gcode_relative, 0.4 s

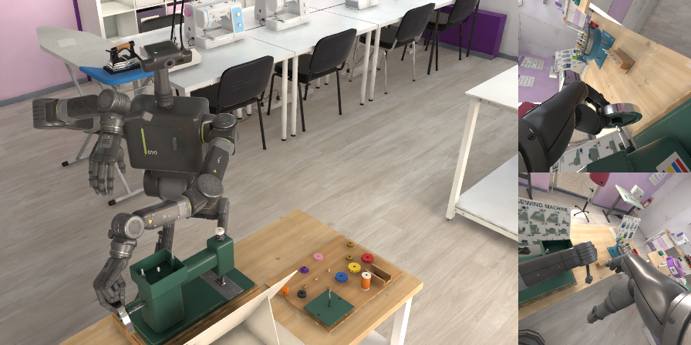R 505 8 460, 0 0 -100, 100 0 0, 96, tips 15 -12 123, 21 106 124, 4 106 125, -13 107 122, -28 104 102. L 726 60 195, 26 34 -90, -75 66 3, 0, tips 9 -36 123, 24 -49 125, 6 -52 126, -10 -43 56, -22 -42 51. Base. Camera 1722 622 1280, -84 -14 -52, -16 99 -1

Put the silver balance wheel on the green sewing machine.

T1 G91 G1 X0.1 Y-0.1 Z0.0
T2 G91 G1 X-4.9 Y4.0 Z-0.1
T2 M100 (thumb) 1.3 -0.3 0.3
T2 M100 (index) -0.2 0.5 -0.5
